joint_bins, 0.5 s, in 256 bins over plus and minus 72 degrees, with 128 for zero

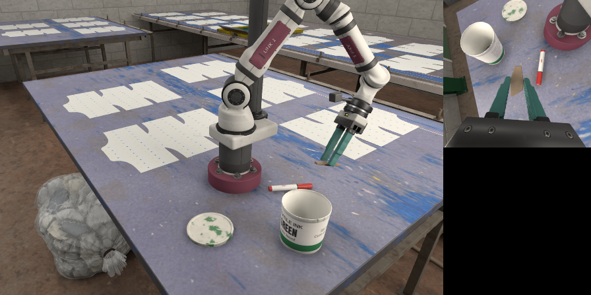R joints -47 27 115 -43 77 -23, 236 138 136, -3 -52 -85, -88 41 -22, 29. Camera 672 -561 583, -70 53 -47, 60 80 1

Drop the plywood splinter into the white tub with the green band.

141 125 134 94 124 118 68
